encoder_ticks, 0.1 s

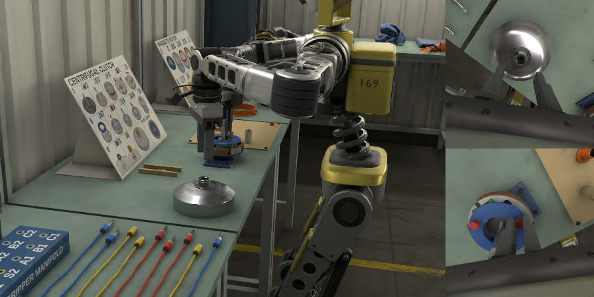R joints 76 27 -84 118 -101 95 -70, 337 -52 81, 0 0 -100, -34 -94 0, 12. L joints 93 92 -89 135 -88 93 -104, 283 340 136, 0 0 -100, 54 -84 0, 46. Torso joints 430. Base. Camera -89 1574 560, 25 -92 -31, -96 -27 3
2916,2354,1093,3393,899,3134,1250,12,3104,3099,1038,3586,1052,3104,860,46,430,0,0,2048

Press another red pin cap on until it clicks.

2912,2354,1089,3391,892,3130,1249,0,3104,3099,1038,3586,1052,3104,860,46,430,0,0,2048
